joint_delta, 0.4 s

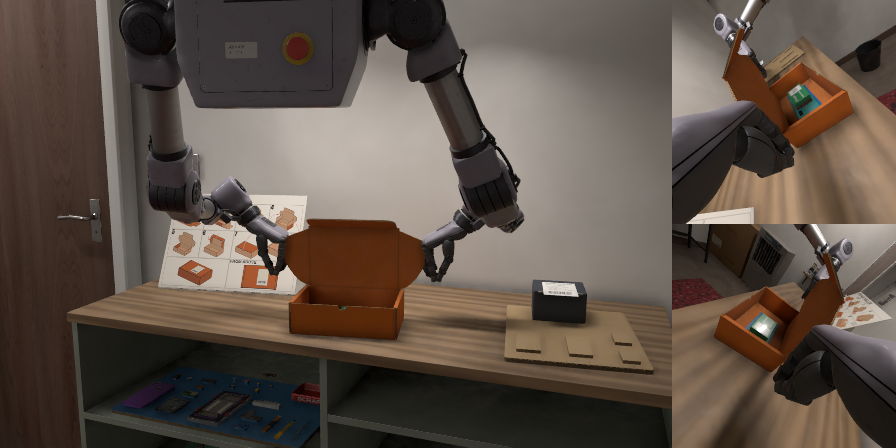R joints 15 23 59 -117 84 77, 454 -272 116, 1 6 -100, 10 99 6, 0, tips 13 39 124, 21 49 125, 5 49 125, -11 51 121, -29 52 110. L joints 21 7 58 -133 85 79, 482 127 116, 0 -5 -100, 3 100 -5, 0, tips 15 -41 125, 21 -52 125, 5 -49 125, -11 -51 122, -29 -52 109. Torso joints 697. Base. Camera -1072 -241 498, 98 13 -17, 13 -99 -1

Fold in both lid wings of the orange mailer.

R444486572494487530500t501503499i500502500m500500500r499500500l500501500 L443482571485501521500t500497498i500503499m500501499r500500500l500499500 B500500500
